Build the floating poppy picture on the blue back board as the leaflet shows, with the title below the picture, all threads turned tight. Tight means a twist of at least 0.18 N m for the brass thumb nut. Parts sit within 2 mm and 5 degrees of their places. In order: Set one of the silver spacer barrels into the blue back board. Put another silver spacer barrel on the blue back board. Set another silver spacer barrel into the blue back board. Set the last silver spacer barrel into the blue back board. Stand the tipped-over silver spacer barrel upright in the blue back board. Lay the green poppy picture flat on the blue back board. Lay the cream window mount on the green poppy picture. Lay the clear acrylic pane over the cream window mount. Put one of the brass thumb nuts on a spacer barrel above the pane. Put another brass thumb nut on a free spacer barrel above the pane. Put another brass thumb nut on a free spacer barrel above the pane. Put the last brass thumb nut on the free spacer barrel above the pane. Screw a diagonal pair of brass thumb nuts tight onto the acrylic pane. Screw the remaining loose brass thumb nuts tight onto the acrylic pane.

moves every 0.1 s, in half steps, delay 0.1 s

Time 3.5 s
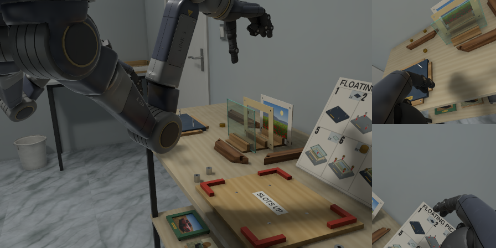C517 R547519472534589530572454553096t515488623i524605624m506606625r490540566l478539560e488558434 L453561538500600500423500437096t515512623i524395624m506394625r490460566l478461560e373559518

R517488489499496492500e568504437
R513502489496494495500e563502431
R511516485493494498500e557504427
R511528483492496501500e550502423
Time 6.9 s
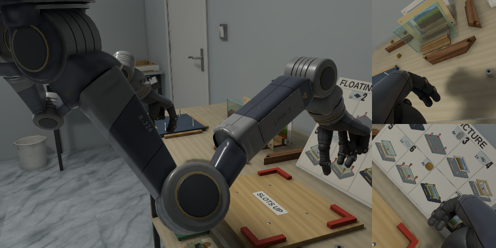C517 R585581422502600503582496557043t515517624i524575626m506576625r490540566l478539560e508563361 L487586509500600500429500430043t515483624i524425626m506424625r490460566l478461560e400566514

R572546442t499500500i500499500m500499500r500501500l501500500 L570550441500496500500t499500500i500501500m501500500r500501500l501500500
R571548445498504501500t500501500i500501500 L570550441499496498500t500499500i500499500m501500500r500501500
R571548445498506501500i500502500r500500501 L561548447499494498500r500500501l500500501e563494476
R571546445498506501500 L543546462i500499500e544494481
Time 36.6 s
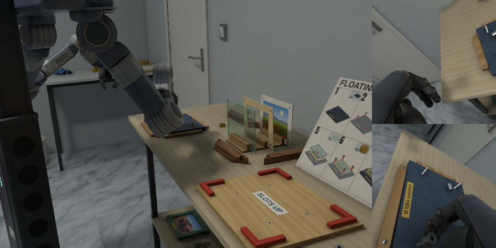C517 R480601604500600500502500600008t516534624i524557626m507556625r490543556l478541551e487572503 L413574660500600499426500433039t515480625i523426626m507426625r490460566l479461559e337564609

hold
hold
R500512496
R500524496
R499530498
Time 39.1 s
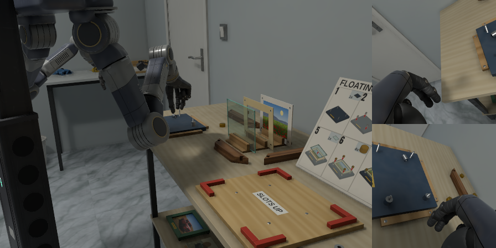C517 R494582573500600501545499589039t515520624i524574626m507574625r490541563l479540557e477578489 L413574660500600499426500433039t515480625i523426626m507426625r490460566l479461559e337564609

R542458409498532501500r500500502
R544460408498532501500r500500502l500500502
R546464407498532501500
R545470406498532501500r500499501
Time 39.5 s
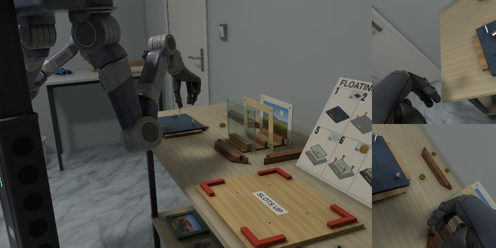C517 R504573554500600501566499575039t515520624i524574626m507574625r490541565l478540559e473578483 L413574660500600499426500433039t515480625i523426626m507426625r490460566l479461559e337564609

R545474406499532498500e492498473
R545480406499532498500e490496474
R546486403498532501500
R546492403498532501500
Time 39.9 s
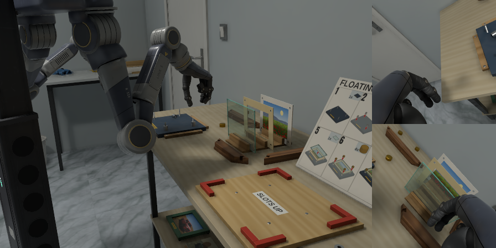C517 R514567533501600501582499557039t515520624i524574626m507574625r490540566l478540559e470578478 L413574660500600499426500433039t515480625i523426626m507426625r490460566l479461559e337564609

R547496405500532500500
R546498403500532500500
R546500403498532501500e490496478
R546500403498532501500e495492476
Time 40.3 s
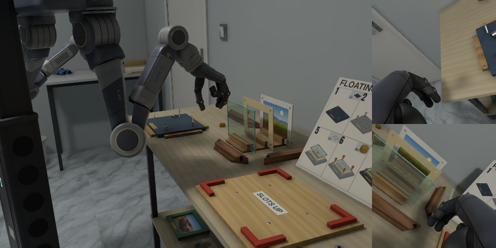C517 R524567512500600501594499535039t515520624i524574626m507574625r490540566l478540559e466579475 L413574660500600499426500433039t515480625i523426626m507426625r490460566l479461559e337564609

R546500403499534498500e498490477
R547500405499534498500
R547498405498532501500
R545498406498532501500
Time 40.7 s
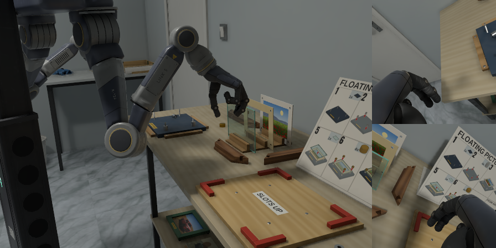C517 R534567491500600501599500511039t515520624i524574626m507574625r490540566l478540559e465577470 L413574659500600499426500433039t515480625i523426626m507426625r490460566l479461559e337564609

R544502404499532498500
R544506404499532498500e512494498
R545512406499532498500
R546520407500532500500
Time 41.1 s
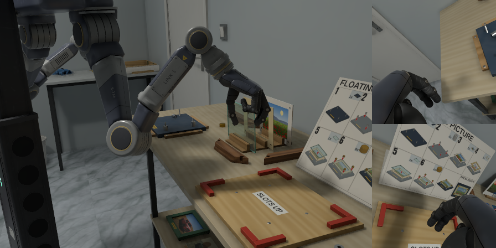C517 R544568470500600501599500486039t515520624i524574626m507574625r490540566l478540559e468575466 L413574659500600499426500433039t515480625i523426626m507426625r490460566l479461559e337564609

R543526406498534501500e515496501
R542532409497534499500e517498504
R542538413499532498500e512494498
R542542415499532498500
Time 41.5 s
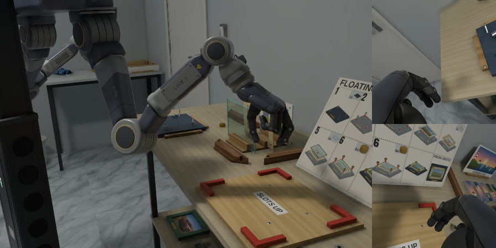C517 R554574449500600501592500462039t515520624i524574626m507574625r490540566l478540559e471573466 L413574659500600499426500433039t515480625i523426626m507426625r490460566l479461559e337564609

R541546416497532499500
R541550416497532499500
R541550416499532498500
R541548418499532498500
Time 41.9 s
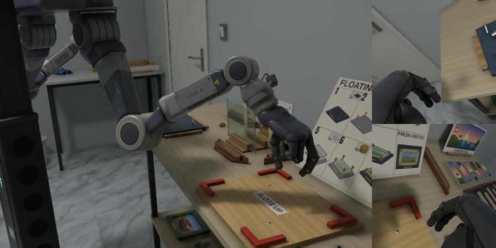C517 R563585430500600501580501441039t515520624i524574626m507574625r490540566l478540559e475570463 L413574659500600499426500433039t515480625i523426626m507426625r490460566l479461559e337564609

R541548418497532499500
R541548418497532499500e539462479
R539546418497532499500e545454476
R539546423497530499500
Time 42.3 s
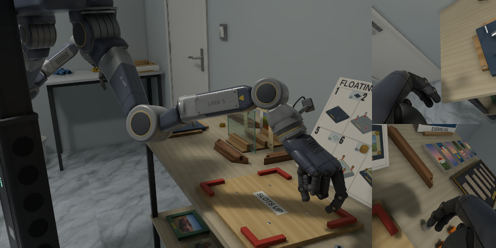C517 R572596411500600501563501423039t515520624i524574626m507574625r490540566l478540559e483564460 L413574659500600499426500433039t515480625i523426626m507426625r490460566l479461559e337564609

R530544444499524498500
R519538465499518498500
R507524484497510499500
R501506497497504499500
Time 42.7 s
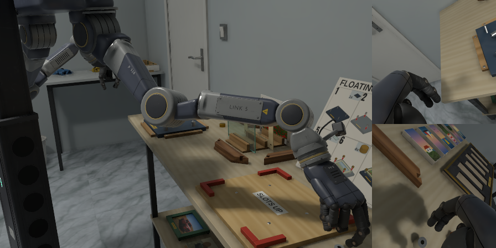C517 R578605400500600501550501413039t515520624i524574626m507574625r490540566l478540559e493553457 L414574659500600499426500433039t515480625i523426626m507426625r490460566l479461559e337564609

hold
hold
hold
hold
R496498501
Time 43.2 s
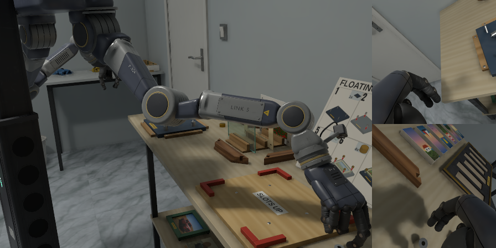C517 R578605400500600500549500413039t515520624i524574626m507574625r490540566l478540559e493553457 L413574659500600499426500433039t515480625i523426626m507426625r490460566l479461559e337564609

hold
hold
hold
R494514502t500505500i500493499m499495500
R494528502
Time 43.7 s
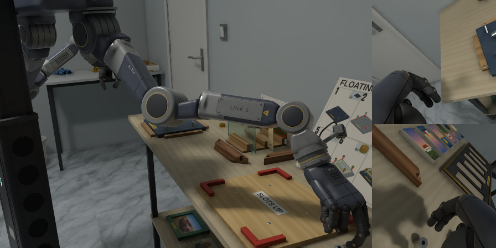C517 R578605401500600500549500413039t515520624i524574626m507574625r490540566l478540559e493553457 L413574659500600499426500433039t515480625i523426626m507426625r490460566l479461559e337564609

R494532502t500505500i500493500m500495500
R497524499t500505500i500495500m500495500
R497516499t500504500i500496500m500495500
R498506501t500504500i500494500m500495500
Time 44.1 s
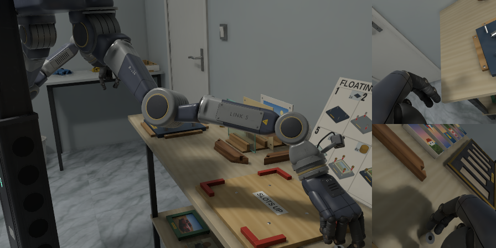C517 R577612401500600500549500413027t515525625i524566626m506568625r490540566l478540559e493554458 L413574659500600499426500433039t515480625i523426626m507426625r490460566l479461559e337564609

R498502501t500505500i500495500m500495500
Rt500505500i500495500m500495500
Rt500505500i500494500m500495500
Rt500505500i500495500m500495500
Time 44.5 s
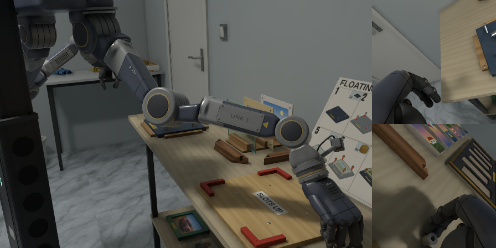C517 R577613401500600500549500413015t515531625i524560626m506562625r490540566l478540559e493554458 L413574659500600499426500433039t515480625i523426626m507426625r490460566l479461559e337564609

Rt500501500i500494500m500495500
Rt500505498i499497499m500498499
Rt501514495i498495497m500495497r500500498l501500498
R496496501t502523492i498492496m499493495r500500497
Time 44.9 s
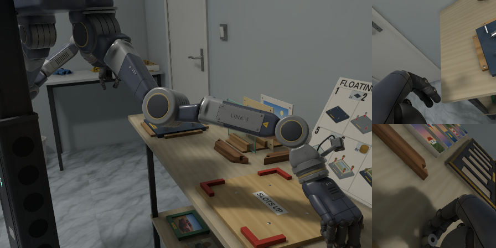C517 R577613401500600500549500413011t515531625i524556626m506558626r490540566l478540559e493553458 L413574659500600499426500433039t515480625i523426626m507426625r490460566l479461559e337564609

R495482504500494500500t502522492i498491496m499491495l501500497
R491466510500488500500i498490496r500500497
R487460522500486500500i498489496m500490496r500500497l500500498
R482464532500484500500l500500498
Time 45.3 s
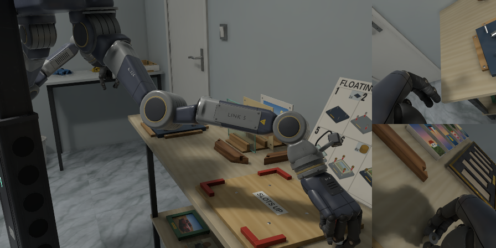C517 R577609402500600500553500415008t515535624i524557625m505559625r490540563l479540556e491556458 L414574659500600499426500433039t515480625i523426626m507426625r490460566l479461559e337564609

R477468545500480500500r500500497l500500498
R470470556500478500500
R468472562502478499500m500490495r500501497l500501498
R470474561503478501500e462530512
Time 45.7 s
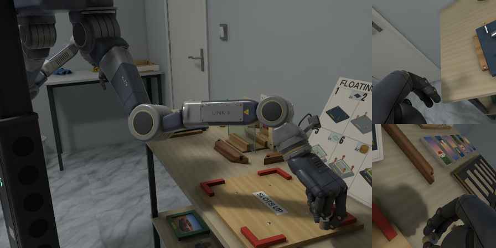C517 R572602412500600499564499424007t515535624i525556625m506559625r490540559l479540554e483564461 L413574659500600499426500433039t515480625i523426626m507426625r490460566l479461559e337564609

R470474561501476502500e465526509
R470474561500476500500r500501498l500501498e467524515
R469474559500476500500
R469474559501476502500
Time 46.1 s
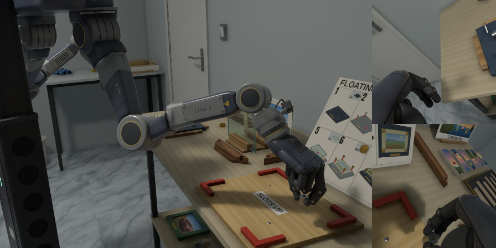C517 R566597425500600499577499436007t515535624i525556625m506559625r490541557l478541552e475571464 L413574659500600499426500433039t515480625i523426626m507426625r490460566l479461559e337564609

R470476561503476501500t502519493r499502499
R470476561502476499500
R470474561500476500500
R469474559501476502500
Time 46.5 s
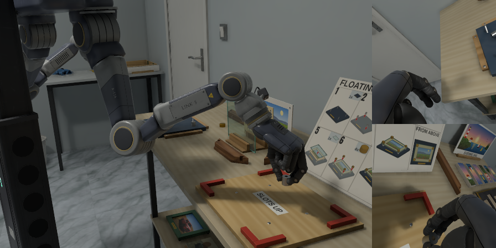C517 R560591439501600500587499451007t515535624i525556625m506559625r490543556l478542551e469575469 L413574659500600499426500433039t515480625i523426626m507426625r490460566l479461559e337564609

R470474561503476501500
R468474562502476499500e490512525
R463470572500470500500
R459464584501466502500
